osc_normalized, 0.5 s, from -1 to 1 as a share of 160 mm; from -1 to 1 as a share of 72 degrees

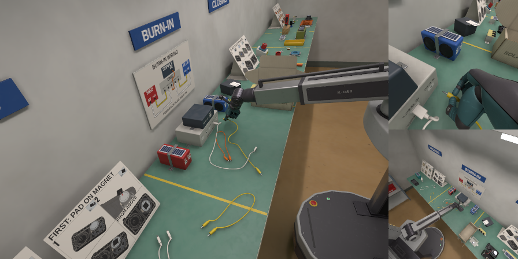R 751 -261 41, 45 22 -87, -11 -95 -29, 0, tips 18 38 104, 19 56 104, 7 32 69, -8 28 63, -17 31 55. Base. Camera 553 820 785, 29 -76 -58, -96 -25 -15

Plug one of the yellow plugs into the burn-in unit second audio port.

[0.137, -0.014, -0.030, 0.012, 0.051, -0.025, 1.00, 0.000, 0.000, 0.000, 0.000, 0.000, 0.000, 0.000, 0.000, 0.000, 0.000, 0.000, 0.000, 0.000, 0.000, 0.000, 0.000, 0.000, 0.000]
